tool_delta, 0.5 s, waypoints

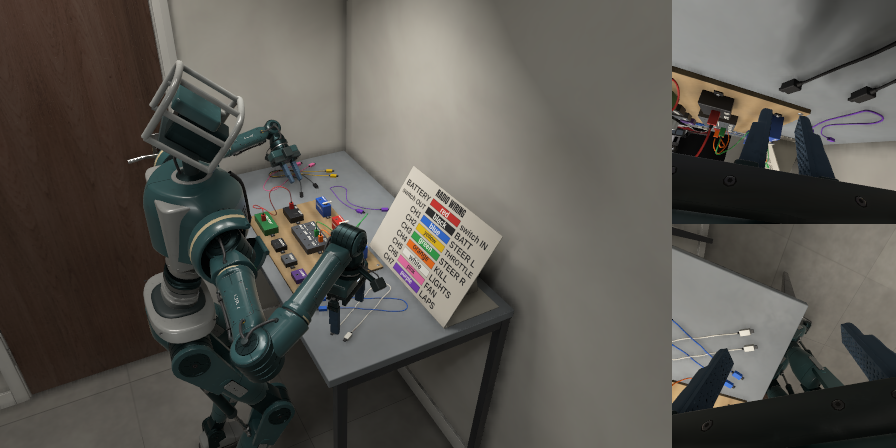R 22 903 945, -1 100 0, -48 0 -88, 110. L -157 1046 1808, 44 68 -59, 79 1 61, 25. Base. Camera 1109, 0 57 82, 100 1 0

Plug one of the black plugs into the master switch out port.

R501500501 L509508534540509541500
